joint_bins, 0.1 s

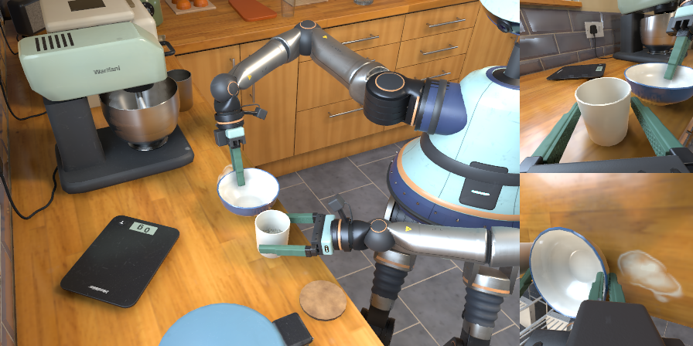R joints 77 130 -86 110 -65 74 -157, 194 -535 37, 26 24 -94, -70 -62 -35, 8. L joints 69 -23 -101 63 -4 -7 -100, 345 -401 43, 12 -97 -21, -99 -13 0, 80. Torso joints 337. Camera 998 -173 758, -73 -28 -62, -36 93 0

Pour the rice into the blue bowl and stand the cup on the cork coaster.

128 128 128 128 128 128 128 1 128 128 128 128 128 128 128 255 128
